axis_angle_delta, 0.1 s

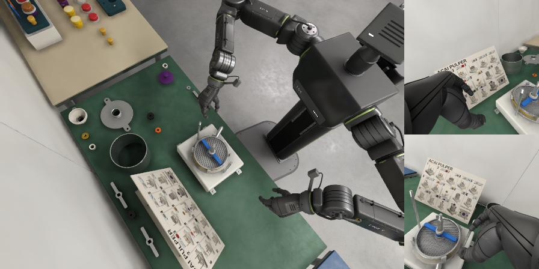R 482 -126 1030, -9 40 -91, 98 21 -1, 23, tips 13 15 105, 13 64 106, 5 37 63, -8 33 56, -18 32 50. L 459 239 1103, 3 -45 -89, -100 -6 0, 26, tips 13 -13 105, 13 -66 105, 5 -37 62, -8 -34 55, -18 -33 50. Base. Camera 738 203 1844, -21 -30 -93, -91 42 7

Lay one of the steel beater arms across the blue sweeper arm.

right position: -1.6 -5.7 -3.5; rotation: 0.00 0.01 1.00 10.0; gripper: 2.2; thumb: 0.0 -0.1 0.0; index: 0.0 0.0 0.0; middle: 0.0 0.0 0.0; ring: 0.0 0.1 -0.1; little: 0.0 0.0 -0.1
left position: 0.0 0.0 0.0; rotation: 0.79 0.50 0.36 0.1; gripper: 2.6; thumb: 0.0 0.0 0.0; middle: 0.0 0.0 0.0; ring: 0.0 0.0 0.0; little: 0.1 0.0 0.0
base: 0.0 0.0 0.0
